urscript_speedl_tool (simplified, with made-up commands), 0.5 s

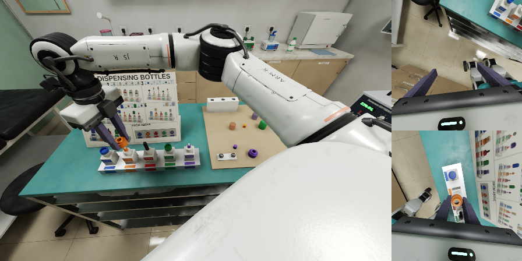R -250 336 274, 0 100 1, 28 -1 96, 34. L -404 231 -52, 0 100 0, 81 0 59, 128. Base. Head -36 46. Camera 481, 0 72 69, 100 0 0

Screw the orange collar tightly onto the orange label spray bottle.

right: speedl(in_tool([0.001, 0.002, 0.071, 0.02, 0.00, 0.00]), a=5)
right: rq_move(198)
left: speedl(in_tool([0.000, 0.000, 0.000, 0.00, 0.00, 0.00]), a=5)
left: rq_move(0)
set_base([0.000, 0.000, 0.000])
set_head([0.00, 0.00])
